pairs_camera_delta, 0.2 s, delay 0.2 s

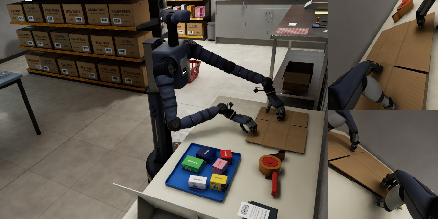R 533 131 1701, 46 85 24, 75 -23 -62, 35, tips 15 22 124, 21 72 125, 4 72 125, -12 73 122, -27 75 109. L 727 38 1829, 11 88 47, -35 -41 84, 96, tips 15 12 123, 21 -105 124, 4 -104 126, -13 -107 122, -27 -103 103. Base. Camera 1786, -9 -87 -49

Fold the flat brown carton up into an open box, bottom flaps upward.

R: position x=+9 y=+4 z=-2 rotation rx=-0.2 ry=+0.3 rz=-0.5 grip=+2 thumb thumb_x=+0 thumb_y=-1 thumb_z=+0 index index_x=+0 index_y=+0 index_z=+0 middle middle_x=+0 middle_y=+0 middle_z=+0 ring ring_x=+0 ring_y=+1 ring_z=+0 little little_x=+0 little_y=+0 little_z=+0 | L: position x=-1 y=+9 z=+11 rotation rx=+2.4 ry=-0.7 rz=+1.2 grip=-9 thumb thumb_x=+0 thumb_y=+0 thumb_z=+1 index index_x=+0 index_y=+0 index_z=+0 middle middle_x=+1 middle_y=+12 middle_z=+2 ring ring_x=+0 ring_y=+0 ring_z=+0 little little_x=+0 little_y=-1 little_z=-1 | base forward=+0 left=+0 turn_left=+0.0
